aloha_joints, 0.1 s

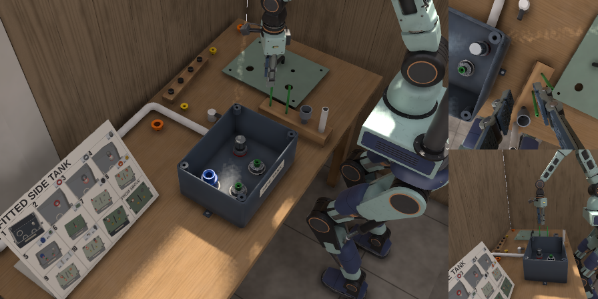R joints -11 23 -3 118 3 38 -33, 443 67 237, 0 1 -100, 64 -77 -1, 37. Torso joints 339. Base. Camera -113 1114 1324, 36 -52 -78, -82 -57 -1
[-0.197, 0.410, -0.050, 2.063, 0.045, 0.672, -0.573, 0.27, 0.339, 0.000, 0.000, 0.000]

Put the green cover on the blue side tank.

[-0.074, 0.437, -0.037, 2.007, 0.025, 0.695, -0.834, 0.27, 0.338, 0.000, 0.000, 0.000]
